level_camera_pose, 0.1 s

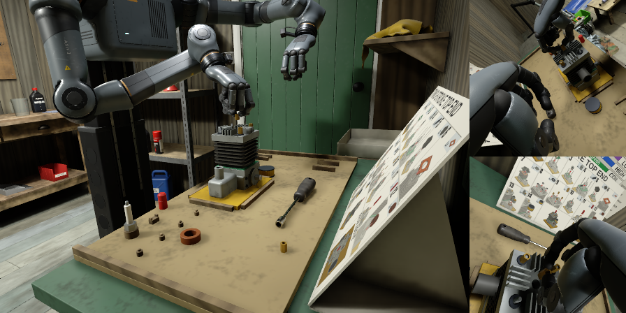R 0 97 740, 0 100 -1, 67 -1 -74, 0, tips 17 35 107, 25 56 109, 6 45 64, -14 42 57. L 176 17 889, 0 100 0, 50 0 87, 3, tips 17 -32 107, 25 -60 109, 6 -44 75, -13 -40 67. Base. Camera 301, -1 26 96, 100 5 0
R500524435500600499567499426000t500500500i500500500m500500500r500500500 L544504472500600500550500587003t500500500i500500500m500500500r500500500 B500500500

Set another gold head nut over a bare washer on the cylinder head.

R497526442500600500568500427000t501505498i500494497r500499500 L544504472500600500550500587004
